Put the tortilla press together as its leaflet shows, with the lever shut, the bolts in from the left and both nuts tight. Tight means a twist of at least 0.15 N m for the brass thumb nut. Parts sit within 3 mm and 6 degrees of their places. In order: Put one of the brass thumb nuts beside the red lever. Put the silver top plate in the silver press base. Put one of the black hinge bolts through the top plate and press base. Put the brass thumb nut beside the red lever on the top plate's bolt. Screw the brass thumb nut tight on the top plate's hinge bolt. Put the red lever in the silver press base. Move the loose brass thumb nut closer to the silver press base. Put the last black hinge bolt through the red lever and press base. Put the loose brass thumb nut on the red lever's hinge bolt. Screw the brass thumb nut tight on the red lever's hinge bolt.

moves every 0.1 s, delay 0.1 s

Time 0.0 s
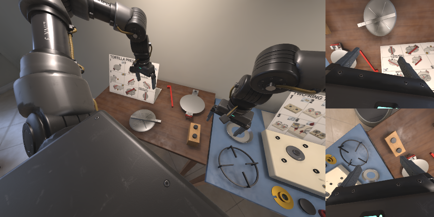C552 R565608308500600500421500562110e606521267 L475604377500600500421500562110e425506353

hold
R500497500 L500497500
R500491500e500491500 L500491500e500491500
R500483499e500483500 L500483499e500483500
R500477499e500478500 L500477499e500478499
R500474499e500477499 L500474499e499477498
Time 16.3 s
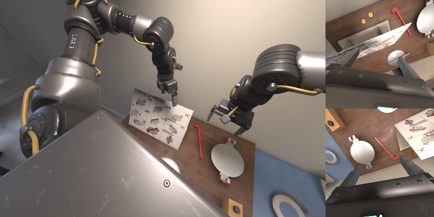C552 R565608307500600500421500562110e606522266 L508605348512599494546489412110e441519362

B508499477
L499500500500499500500 B506499483
R499500500 L499499500 B504499489
L498499499
hold
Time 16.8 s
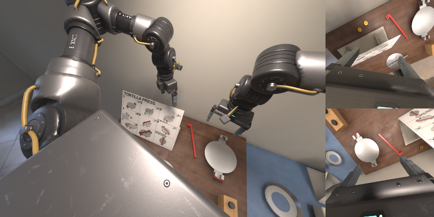C552 R565608308500600500421500562110e606522267 L507605348512599494547489412110e441519362

hold
hold
hold
R501500500
hold
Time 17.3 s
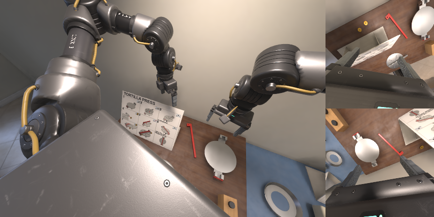C552 R565608308500600500421500562110e607522267 L507605348512599494547489412110e441519362

hold
hold
R496503497500507500460e499498500 L501501502501504500460 B500500500
R492508495500516501460e496495501 L503502506502510500460
R486514492500527502460e495497502 L505503511503517501460
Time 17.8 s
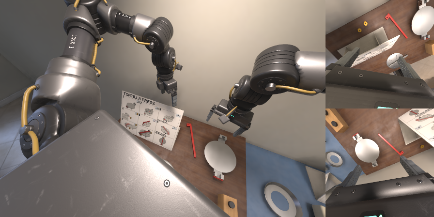C552 R564608307500600500424500565110e606521267 L508605349512599494545489411110e441519362

R480519488500536503460e499508504 L506504515505524502460
R476522486500542504460e502520506 L507505518506528502462
R475523486499545505469e503526507 L508505519505529502500
R476523485498545505500 L509506518505528502500
R476523485498545504500 L508506518505529502500
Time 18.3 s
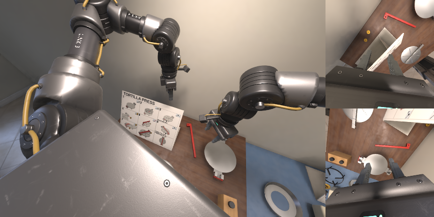C552 R553618301494600501481498598044e605527270 L511608357507600498503498400044e448519363

R475523486497546504500 L507506518504529503500
R475523486496546505500 L507508517504527503500
R475522486496545505500 L506516514504523503500
R476522485496544505500 L505525511503518503500
R475523485495545505500 L503535509502513502500e515516504
